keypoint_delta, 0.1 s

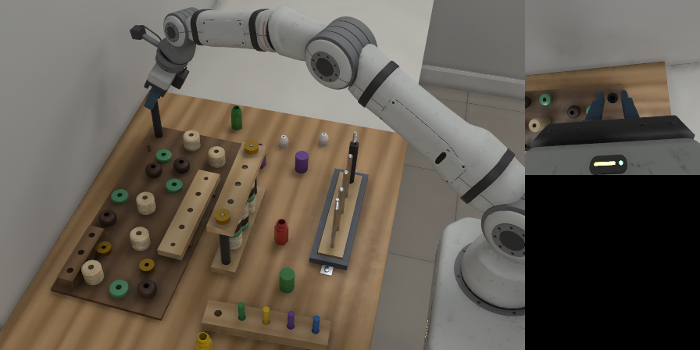R -252 960 1157, -41 90 11, 28 1 96, 30. Base. Camera 1082, -1 72 69, 100 1 0

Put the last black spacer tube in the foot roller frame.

R500521500
